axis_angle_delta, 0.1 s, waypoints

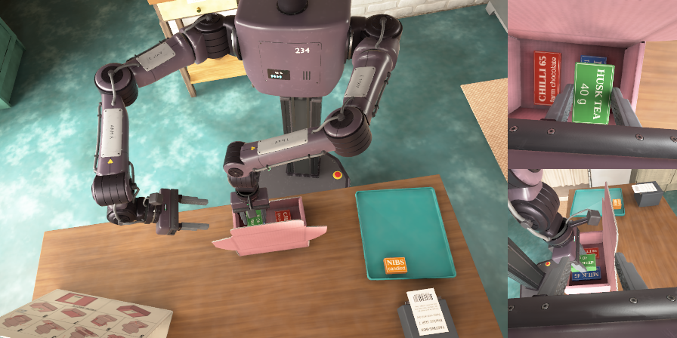R 541 -193 301, -23 82 -53, 96 27 0, 59. L 470 -89 110, 25 7 -97, 26 -96 0, 49. Base. Camera 854 112 1207, -45 -19 -88, -16 98 -12

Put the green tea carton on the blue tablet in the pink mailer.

right position: 0.0 0.0 0.0; rotation: -0.27 -0.86 0.44 0.4
left position: 0.0 0.1 -0.3; rotation: -0.07 -0.23 -0.97 0.6; gripper: 4.7
base: 0.0 0.0 0.0
